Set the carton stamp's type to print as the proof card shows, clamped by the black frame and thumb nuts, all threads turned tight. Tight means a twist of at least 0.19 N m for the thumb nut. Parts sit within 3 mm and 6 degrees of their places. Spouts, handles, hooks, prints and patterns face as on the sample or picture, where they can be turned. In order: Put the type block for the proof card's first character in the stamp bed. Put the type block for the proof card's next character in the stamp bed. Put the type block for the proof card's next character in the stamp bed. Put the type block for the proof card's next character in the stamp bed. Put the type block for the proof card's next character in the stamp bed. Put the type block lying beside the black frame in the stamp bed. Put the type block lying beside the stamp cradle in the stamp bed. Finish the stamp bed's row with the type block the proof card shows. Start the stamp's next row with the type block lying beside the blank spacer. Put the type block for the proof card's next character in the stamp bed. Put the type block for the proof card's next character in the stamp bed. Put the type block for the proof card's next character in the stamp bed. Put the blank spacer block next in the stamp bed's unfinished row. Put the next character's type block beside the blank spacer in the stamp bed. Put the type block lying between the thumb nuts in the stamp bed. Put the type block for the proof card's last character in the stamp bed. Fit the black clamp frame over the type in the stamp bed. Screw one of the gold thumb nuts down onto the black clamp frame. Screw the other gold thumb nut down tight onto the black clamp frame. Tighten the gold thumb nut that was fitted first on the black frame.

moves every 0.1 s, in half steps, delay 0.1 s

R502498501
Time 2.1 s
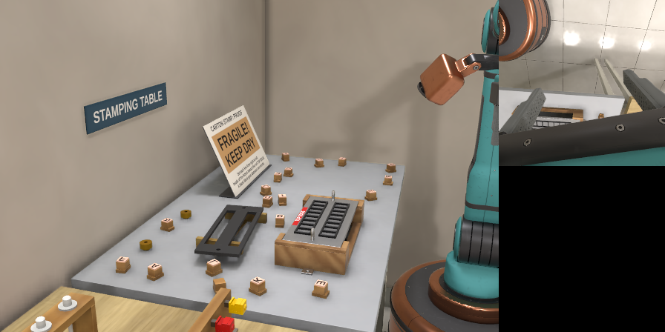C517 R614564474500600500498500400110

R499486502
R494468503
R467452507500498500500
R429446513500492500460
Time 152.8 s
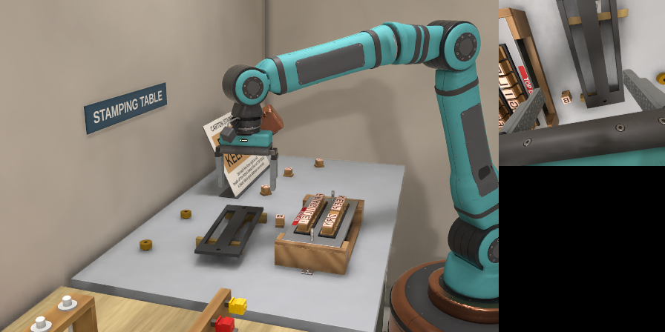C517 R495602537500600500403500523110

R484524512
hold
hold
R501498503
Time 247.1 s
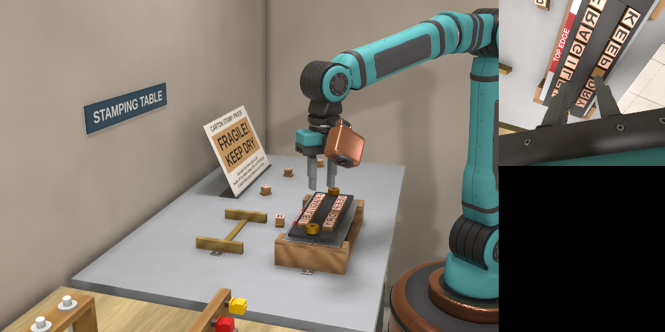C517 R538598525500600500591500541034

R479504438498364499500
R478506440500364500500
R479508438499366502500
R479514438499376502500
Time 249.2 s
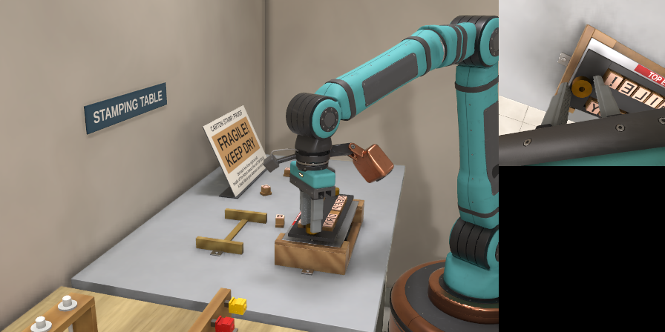C517 R529611502500600500465500594032

R501500503500546500493
R502498501500500500500
hold
hold
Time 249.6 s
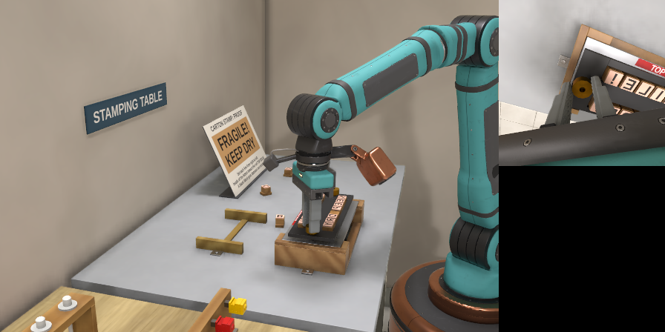C517 R530612502500600499476501597027

hold
hold
R501498503500526500500
R501498503500550500500
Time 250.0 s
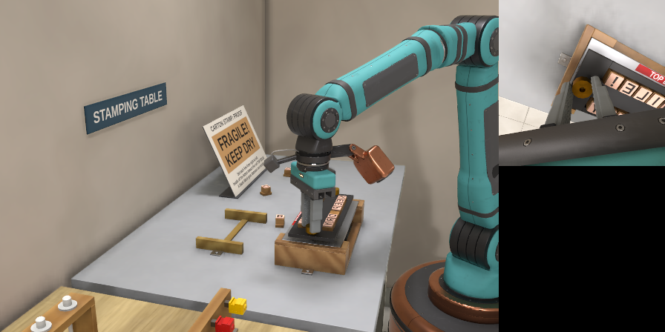C517 R530612502500600499466501594027

R502498501500550500500
hold
hold
hold
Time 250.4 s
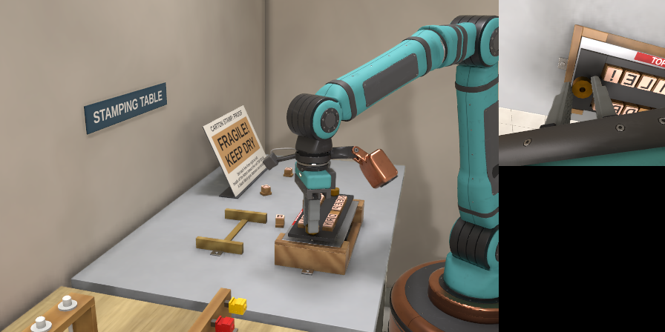C517 R530612502500600499488501599027

hold
hold
R502498501500544500500
R502498501500578500500
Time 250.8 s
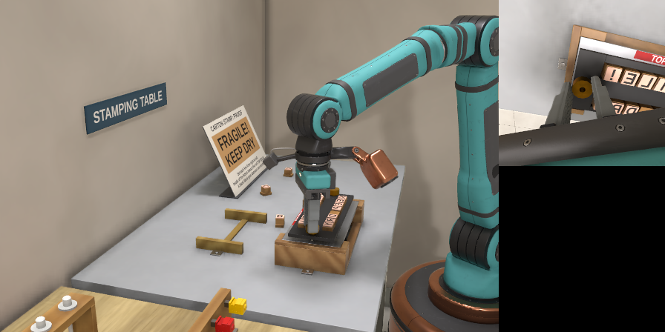C517 R530612502500600499490501600027

R502498501498576499500
R502498501498546499500
hold
hold
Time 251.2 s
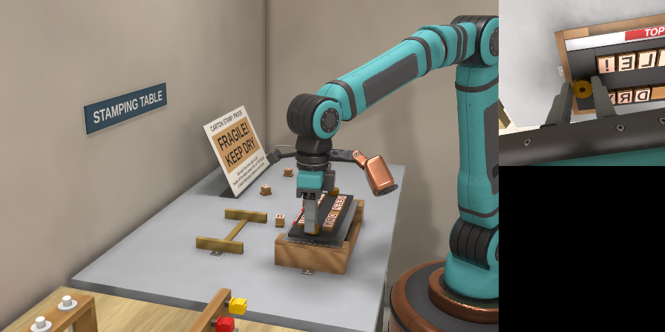C517 R530612502500600500526501597027

hold
hold
R503496499500524500500
R503496499500548500500
R501496498498566499500
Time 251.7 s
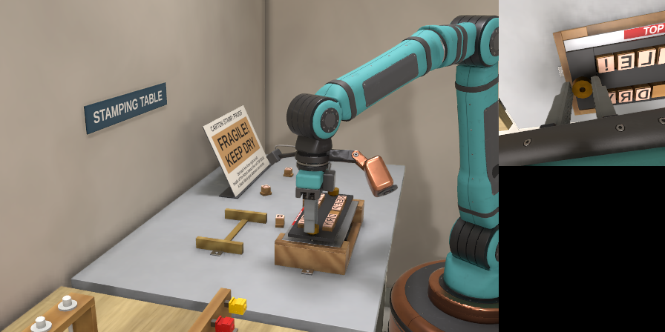C517 R530612502500600500529500596027

R501496498498568499500
R501496498498552499500
hold
hold
